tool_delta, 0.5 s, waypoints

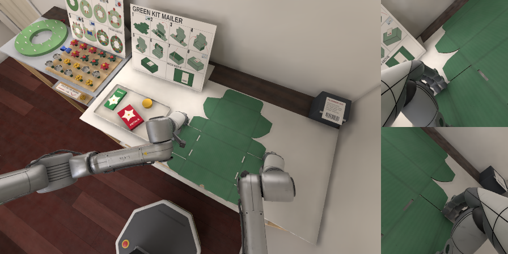R 260 709 125, 5 99 -10, 48 7 88, 76, tips 11 5 134, 25 99 135, 6 97 135, -11 97 131. L -81 708 303, -11 99 -3, -46 -7 -89, 75, tips 11 -5 134, 25 -97 136, 6 -96 135, -11 -97 131. Base. Camera 728, -4 91 41, 100 4 0

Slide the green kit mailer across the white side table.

R498416509503500499496t500500500i500493501m500500500r500500500 L501582508498500500498t500500499i500503501m500500501r500500500 B500500500
